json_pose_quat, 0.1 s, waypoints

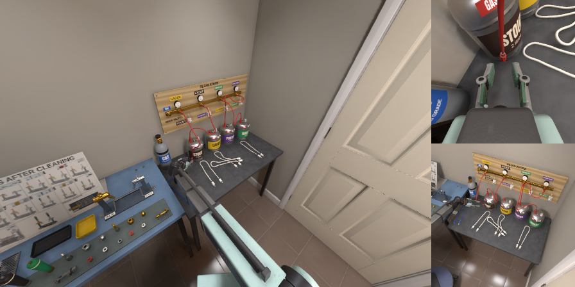R 829 318 88, 82 -25 -51, -44 -85 -28, 36. Head -4 38. Camera 41 165 865, 78 -5 -62, -6 -100 0
{"arm": {"position": [0.829, 0.318, 0.088], "rotation": [0.009, -0.827, 0.272, -0.492], "gripper": 0.036}, "head": [-0.063, 0.667]}

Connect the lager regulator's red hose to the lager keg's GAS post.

{"arm": {"position": [0.844, 0.314, 0.079], "rotation": [0.008, -0.828, 0.271, -0.490]}, "head": [-0.066, 0.668]}
